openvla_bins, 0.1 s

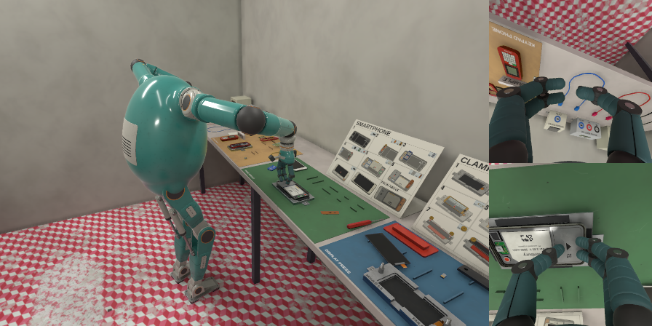R 184 74 1243, 3 91 41, -39 -37 84, 17, tips 0 -18 146, 12 16 147, -12 16 147. L -281 -301 1886, 37 76 53, -65 -19 73, 14, tips 0 16 129, 12 -15 131, -12 -15 131. Base. Camera 626, -2 -91 -42

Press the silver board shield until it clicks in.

128 128 128 128 128 128 37 128 128 128 128 128 128 128 128 128 128 128 128 128 128 128 29 128 128 128 128 128 128 128 128 128 128 128 128
